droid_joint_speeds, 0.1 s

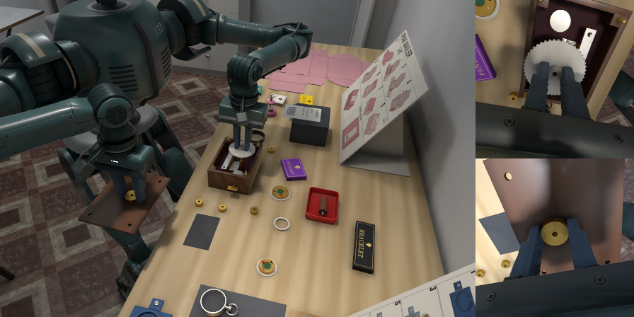R joints 99 62 -91 135 -82 92 -41, 319 -215 133, 0 -1 -100, -92 -40 0, 29. L joints 84 35 -82 120 -92 96 18, 362 95 103, 0 0 -100, -92 -39 0, 15. Torso joints 329. Base. Camera 804 -472 646, -48 60 -63, 77 64 2

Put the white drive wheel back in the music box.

[0.00, 0.00, 0.00, 0.00, 0.00, 0.00, 0.00, 1.00, -0.05, -0.01, -0.04, -0.03, -0.07, -0.04, -0.02, 1.00, 0.000, 0.000, 0.000, 0.00]
